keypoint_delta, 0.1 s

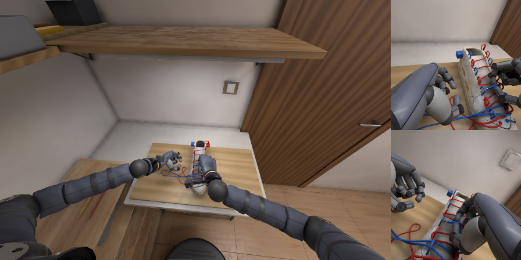R 19 598 352, -25 87 41, 4 -42 91, 0, tips 17 36 106, 19 53 108, 7 44 67, -10 41 59, -22 41 53. L -73 600 356, 69 72 -4, -5 0 -100, 5, tips 17 -32 106, 18 -61 108, 7 -43 74, -10 -40 66, -21 -39 59. Base. Camera 1561, 0 70 71, 100 0 0

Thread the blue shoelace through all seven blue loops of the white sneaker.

R497504498496497505497497505t500503499i500497499m500500500r500500500l501500500 L517512495518483510516483501t500499500i500500500m500500500r500500500l500499500 B500500500
